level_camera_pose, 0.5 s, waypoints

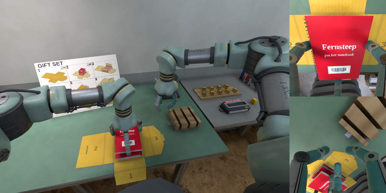R 90 433 473, 0 100 0, 35 0 -94, 42, tips 0 -29 148, 25 14 148, -25 14 148. L -76 490 328, 0 100 -4, 77 3 64, 121, tips 0 71 147, 59 -33 147, -59 -33 147. Base. Camera 553, 0 62 78, 100 0 0
R523608368500600500535500406042t500500500i500500500m500500500 L481622332500600496577503564121t500500500i500500500m500500500 B500500500

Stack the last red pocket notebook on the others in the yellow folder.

R523608368500600500535500406142t500446499i547527499m454526499 L481622332500600495576503564106t500490501i487508502m512507502
